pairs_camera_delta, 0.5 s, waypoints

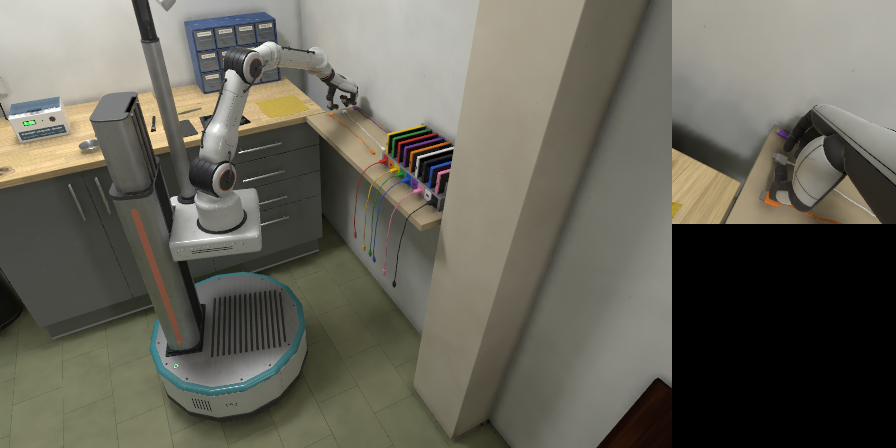R 26 -510 1962, -1 68 73, 90 -31 31, 15, tips 24 41 155, 24 92 157, 9 62 105, -14 57 94, -31 56 84. Base. Camera 1728, -1 -79 -61

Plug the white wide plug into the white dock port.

position x=+1 y=+2 z=-1 rotation rx=-0.2 ry=+0.3 rz=+0.5 grip=-1 thumb thumb_x=+0 thumb_y=+1 thumb_z=-1 index index_x=+0 index_y=+0 index_z=+0 middle middle_x=+0 middle_y=+0 middle_z=+0 ring ring_x=+1 ring_y=-1 ring_z=-1 little little_x=+0 little_y=+0 little_z=+0 | base forward=+0 left=+0 turn_left=+0.0
